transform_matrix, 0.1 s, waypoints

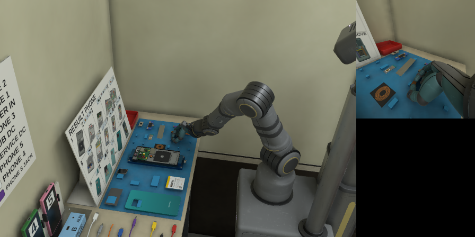R 452 -190 4, 63 19 -75, 24 -97 -5, 3, tips 15 27 90, 15 50 91, 6 37 58. Base. Camera 265 979 928, 12 -81 -57, -99 -16 3
matrix: 0.741 0.237 0.628 0.452 0.145 -0.970 0.194 -0.190 0.656 -0.053 -0.753 0.004; gripper: 0.003; thumb: 0.015 0.027 0.090; index: 0.015 0.050 0.091; middle: 0.006 0.037 0.058
base: 0.000 0.000 0.000

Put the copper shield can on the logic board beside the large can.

matrix: 0.740 0.237 0.629 0.465 0.145 -0.970 0.195 -0.179 0.657 -0.053 -0.752 0.022; gripper: 0.000; thumb: 0.015 0.030 0.089; index: 0.016 0.047 0.090; middle: 0.005 0.036 0.058
